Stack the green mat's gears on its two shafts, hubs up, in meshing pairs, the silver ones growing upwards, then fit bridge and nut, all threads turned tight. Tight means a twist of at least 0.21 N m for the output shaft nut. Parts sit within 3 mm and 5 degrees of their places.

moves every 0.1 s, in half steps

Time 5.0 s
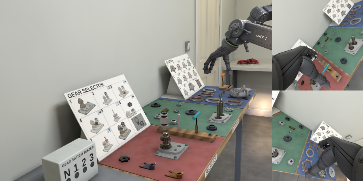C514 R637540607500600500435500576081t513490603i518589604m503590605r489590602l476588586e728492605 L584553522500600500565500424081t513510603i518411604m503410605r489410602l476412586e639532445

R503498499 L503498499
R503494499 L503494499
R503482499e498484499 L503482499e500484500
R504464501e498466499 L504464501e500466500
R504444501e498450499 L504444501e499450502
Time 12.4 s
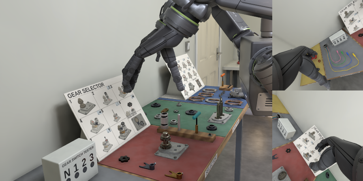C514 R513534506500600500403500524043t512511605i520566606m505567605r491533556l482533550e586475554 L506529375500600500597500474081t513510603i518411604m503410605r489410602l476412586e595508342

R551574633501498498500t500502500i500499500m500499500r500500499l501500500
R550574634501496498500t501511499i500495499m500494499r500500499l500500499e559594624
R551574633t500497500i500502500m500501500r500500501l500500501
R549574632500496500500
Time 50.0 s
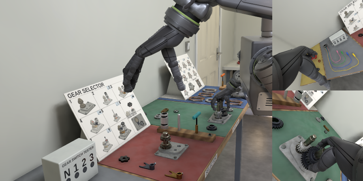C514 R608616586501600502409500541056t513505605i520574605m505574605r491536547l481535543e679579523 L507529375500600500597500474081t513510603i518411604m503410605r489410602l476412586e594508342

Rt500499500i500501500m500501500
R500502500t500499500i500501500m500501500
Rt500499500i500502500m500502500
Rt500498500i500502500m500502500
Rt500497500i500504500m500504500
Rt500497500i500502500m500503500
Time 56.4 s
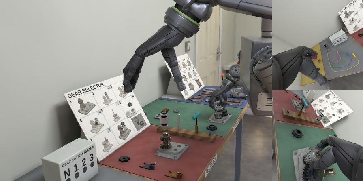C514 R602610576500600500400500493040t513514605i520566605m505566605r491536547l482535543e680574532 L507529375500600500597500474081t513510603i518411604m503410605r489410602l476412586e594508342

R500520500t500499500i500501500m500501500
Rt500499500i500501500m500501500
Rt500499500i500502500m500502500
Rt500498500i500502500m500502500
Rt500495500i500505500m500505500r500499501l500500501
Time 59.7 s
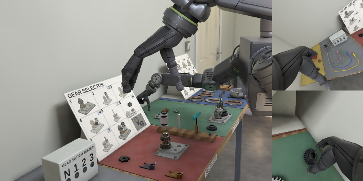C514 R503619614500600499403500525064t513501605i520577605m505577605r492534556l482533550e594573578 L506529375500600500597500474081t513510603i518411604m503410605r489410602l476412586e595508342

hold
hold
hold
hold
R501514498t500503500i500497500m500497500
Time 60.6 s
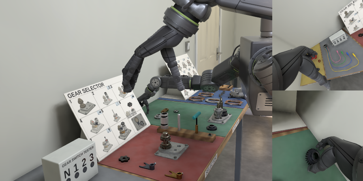C514 R502623613500600500403500525058t513503605i520574605m505574605r492534555l482533550e592575577 L506529375500600500597500474081t513510603i518411604m503410605r489410602l476412586e595508342

Rt500510500i500490500m500489500
R501506498t500505500i500495500m500495500
Ri499498500m500498500
R503502499t501514499i499495500m500495499r500500498l500500498
Rt502523497i499490499m500491498l501500498
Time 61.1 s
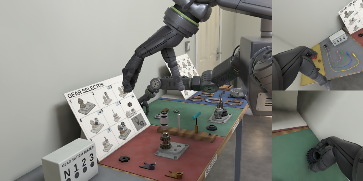C514 R502625613500600500403500525050t512507605i520569605m505569606r492534555l482533550e591575576 L506529375500600500597500474081t513510603i518411604m503410605r489410602l476412586e595508342

Rt502523497m500490498r500500498
Rt502524496i499487498m500488497r500500498l501501498
R504496501r500500498
R518476495498496499500r500500498l500500498
R538452490500492500500t501523496r500500498l500500498
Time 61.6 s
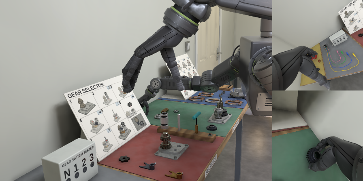C514 R502625613500600500403500525047t513508605i520568605m505569605r492534551l482534547e592575576 L506529375500600500597500474081t513510603i518411604m503410605r489410602l476412586e595508342

R567426480499490502500
R594412471499488502500r500500498l500500498
R614410463500486500500
R623412460500486500500
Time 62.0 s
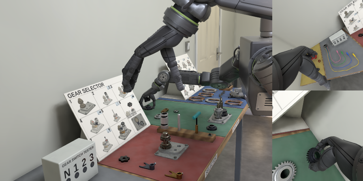C514 R514613610499600500402499520047t513508605i520568605m505568605r492534549l482534544e608572583 L506529375500600500597500474081t513510603i518411604m503410605r489410602l476412586e595508342

R624418458498484499500r500501498l500501499
R619420455498484499500e632392533
R614422451498482499500e619420512
R610422451498482499500e606470489
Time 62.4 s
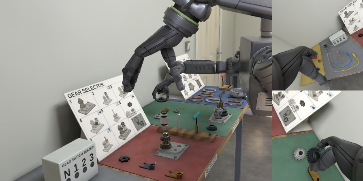C514 R533601604499600501401499512047t512508605i520568605m505568605r492535548l482534543e630558588 L506529375500600500597500474081t513510603i518411604m503410605r489410602l476412586e595508342

R608426454498484499500e597512471
R608428461499486497500e586534461
R590442474501488498500e565532464
R560462485
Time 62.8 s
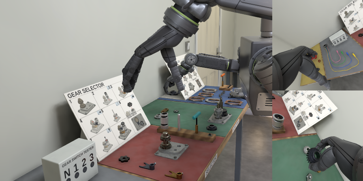C514 R546592598499600500400499505047t512508605i520568605m505568605r492535547l482535543e643561583 L506529375501600500597500474081t513510603i518411604m503410605r489410602l476412586e594508342

hold
Rr500501499l500501499
hold
hold
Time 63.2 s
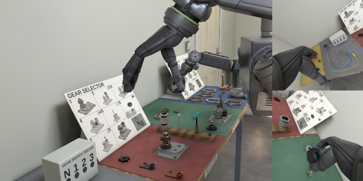C514 R552589597499600501400499502047t512508605i520568605m505568605r492535547l482535543e645563581 L506529375500600500597500474081t513510603i518411604m503410605r489410602l476412586e594508342

hold
hold
hold
R504496498
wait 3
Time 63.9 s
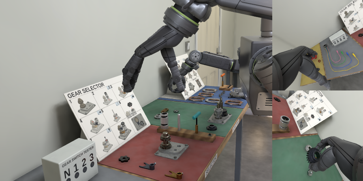C514 R552588597499600500400499502047t512508605i520568605m505568605r492536547l482535542e646563581 L506529375500600500597500474081t513510603i518411604m503410605r489410602l476412586e594508342

hold
B499502495
B498506481
B496512462
B494517447
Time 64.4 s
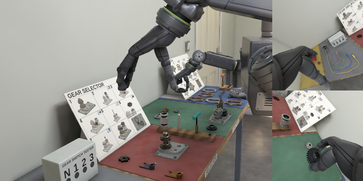C514 R560589598499600500400499508047t512508605i520568605m505568605r492536547l482535542e652563577 L502529379500600500595500469081t513510603i518411604m503410605r489410602l476412586e588508341

R502496494 B493521437
B493522435
B493520438
B494516449
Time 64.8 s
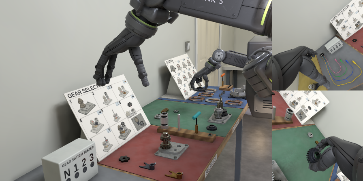C514 R586588596499600501403499525047t512508605i520568605m505568605r492536547l482535542e673563560 L490529391500600500588500452081t513510603i518411604m503410605r489410602l476412586e568508340

B496511464
B499506484
hold
hold
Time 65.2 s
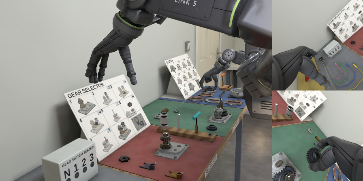C514 R595588595499600501405499532047t512508605i520568605m505568605r492536547l482535542e679563553 L485529397500600500584500446081t513510603i518411604m503410605r489410602l476412586e560508340

hold
hold
hold
hold
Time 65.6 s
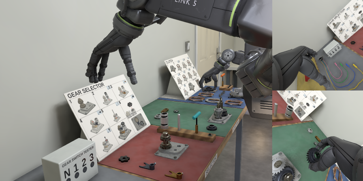C514 R594588596499600501405499532047t512508605i520568605m505568605r492536547l482535542e679563554 L486529397500600500585500447081t513510603i518411604m503410605r489410602l476412586e560508340

hold
hold
R519498486500498500500e514502486
R541498472500494500500e531504468
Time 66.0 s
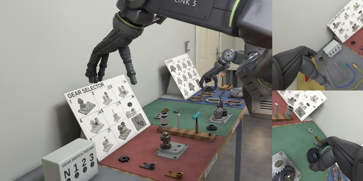C514 R595588595499600501405499531047t512508605i520568605m505568605r492536547l482535542e680563553 L485529397500600500585500447081t513510603i518411604m503410605r489410602l476412586e560508340

R566506452500490500500e554504445
R579516442500486500500e561510427
R571532449e549518430
R552542462
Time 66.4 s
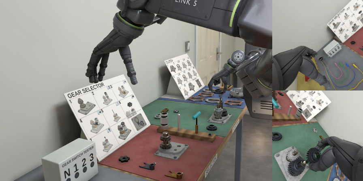C514 R606591587499600501403499526047t512508605i520568605m505568605r492536547l482535542e688565544 L486529397500600500585500447081t513510603i518411604m503410605r489410602l476412586e560508340

R528536480
hold
Rt503524496
R501502498
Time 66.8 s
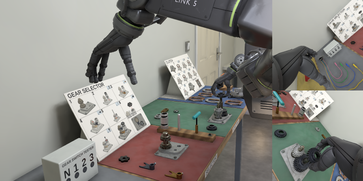C514 R608595586499600501403499525047t513508605i520568605m505568605r492536547l482535542e690567539 L485529397500600500585500447081t513510603i518411604m503410605r489410602l476412586e560508340

hold
R501500498
R501502498500498500500
R500516500501496498500
R501532503
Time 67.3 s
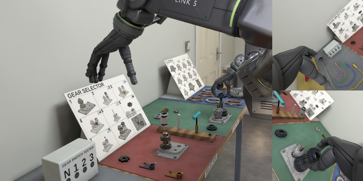C514 R608596585499600501403499524047t514508605i520568605m505568605r492536547l482535542e690567539 L486529397500600500585500447081t513510603i518411604m503410605r489410602l476412586e560508340

R501544503t500524496
R502552501501498498500
R500558500
R501562498
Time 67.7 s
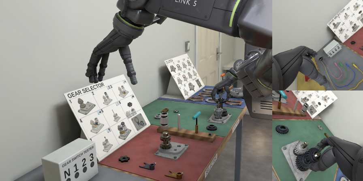C514 R608604586500600501403500523047t513508605i520568605m505568605r492536547l482535542e690568538 L486529397500600500585500447081t513510603i518411604m503410605r489410602l476412586e560508340

R501556498
R501546498t501518498i499491499m500491498
Rt500506500i500497500m500497500
Rt500499500i500501500m500501500
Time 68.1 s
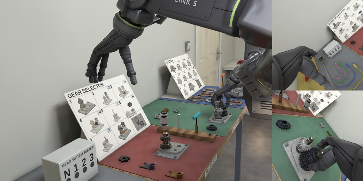C514 R608612586501600501403500523048t512508605i520568605m505569605r492536547l482535542e689570537 L486529397500600500585500447081t513510603i518411604m503410605r489410602l476412586e560508340

Rt500499500i500501500m500501500
Rt500499500i500502500m500502500
Rt500498500i500502500m500502500
Rt501496500i500505500m500505500r500499501l500499501
Rt501498500m500504500r500498503l501498502
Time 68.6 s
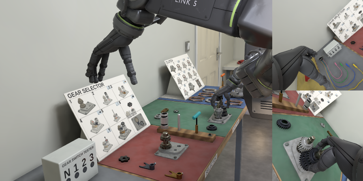C514 R608612586501600501403500523057t513503605i520573605m505573605r492535547l481535543e689570537 L486529397500600500585500447081t513510603i518411604m503410605r489410602l476412586e560508340

Rt500499500r500499505l500499503
Rl501498504
Rt500501500r500500502l500499504
R500498500r500500503
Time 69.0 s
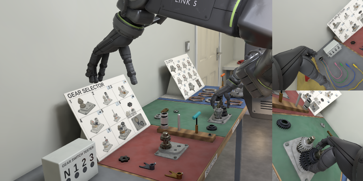C514 R608612586501600501403500523059t513503605i520575605m505575605r492534552l482533547e689570537 L486529397500600500585500447081t513510603i518411604m503410605r489410602l476412586e560508340

R499498502l500500502
Rr500500503
Rl500500501
Rl500500501
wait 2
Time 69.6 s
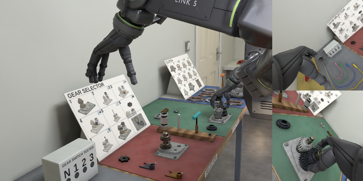C514 R608612586501600501403500523059t513504605i520575605m505575605r492534555l482533550e689570537 L486529397500600500585500447081t513510603i518411604m503410605r489410602l476412586e560508340

Re496512495
Re482542483
Re466570472
Re450588464
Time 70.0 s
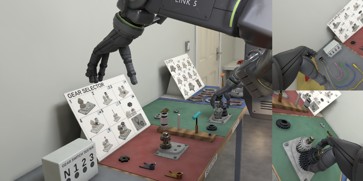C514 R608612586501600501403500523059t513504605i520575605m505575605r492534555l482533550e687575535 L486529397500600500585500447081t513510603i518411604m503410605r489410602l476412586e560508340

R500500500e439594462
Re442578468
hold
hold
